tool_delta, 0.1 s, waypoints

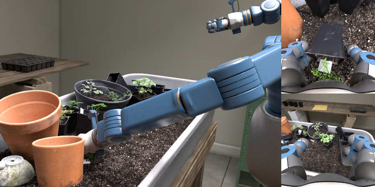R 289 49 1337, -93 31 21, 23 4 97, 78, tips 0 -51 116, 15 49 117, -15 49 117. L -143 419 931, -47 60 65, 83 4 56, 76, tips 0 50 116, 15 -48 117, -15 -48 117. Camera 455, 1 25 97, 100 -6 0

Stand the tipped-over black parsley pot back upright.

R499500501500500500502t500500500i500502500m500500500 L502500501496500503486t500494500i500508500m500508500
